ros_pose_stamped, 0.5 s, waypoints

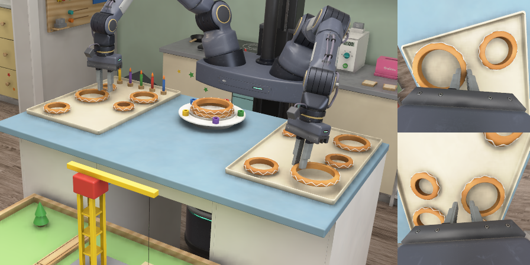R 527 -362 52, -1 0 -100, 17 -98 0, 27. L 676 415 42, 17 -6 -98, -34 -94 0, 14. Base. Camera 2039 865 704, -80 -45 -39, -50 86 5
right_pose: {position: {x: 0.5267, y: -0.3615, z: 0.0522}, orientation: {x: 0.996, y: 0.088, z: -0.004, w: 0.000}}
right_gripper: {position: 0.0272}
left_pose: {position: {x: 0.6763, y: 0.4150, z: 0.0415}, orientation: {x: 0.981, y: -0.174, z: 0.088, w: 0.015}}
left_gripper: {position: 0.0138}
base: {forward: 0.0000, left: 0.0000, turn_left: 0.000}

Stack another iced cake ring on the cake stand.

right_pose: {position: {x: 0.5265, y: -0.3619, z: 0.0521}, orientation: {x: 0.996, y: 0.088, z: -0.004, w: 0.000}}
left_pose: {position: {x: 0.5896, y: 0.2591, z: 0.0873}, orientation: {x: 0.981, y: -0.169, z: 0.089, w: 0.014}}
left_gripper: {position: 0.0089}
base: {forward: -0.0002, left: -0.0002, turn_left: 0.000}
